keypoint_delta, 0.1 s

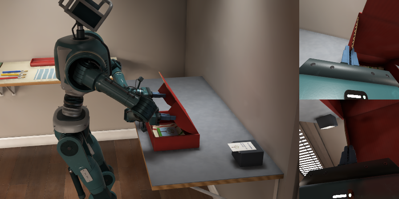R 110 821 1783, 98 12 13, -12 -2 99, 2. L 71 820 2074, 98 11 16, 16 0 -99, 2. Base. Camera 996, 0 38 93, 100 1 0

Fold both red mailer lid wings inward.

R489527493501474511501475502 L487529504501477500503476491 B500500500
